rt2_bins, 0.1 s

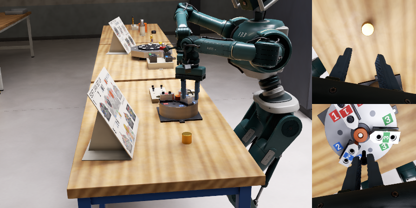R 376 -17 187, 0 0 -100, -27 -96 0, 12. L 400 308 197, 1 1 -100, 87 -50 0, 42. Base. Camera 671 1836 692, -8 -94 -32, -100 9 -2

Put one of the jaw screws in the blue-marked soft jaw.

0 124 145 127 128 128 128 255 128 128 128 128 128 128 158 128 128 128
